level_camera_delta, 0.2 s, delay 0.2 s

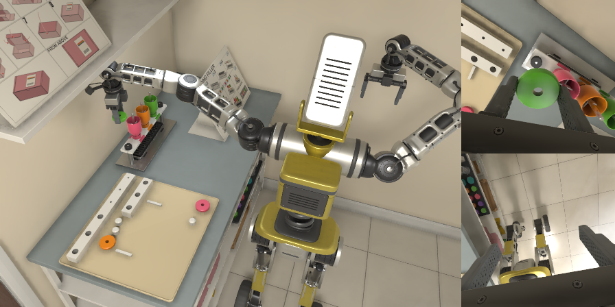R 561 835 1162, 0 100 0, 95 0 -32, 110. L -419 968 1199, 0 100 0, -2 0 100, 56. Base. Camera 1250, 1 70 72, 100 -2 0

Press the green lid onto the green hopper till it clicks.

R499500500500500500500 L500501499500500500490 B520500492
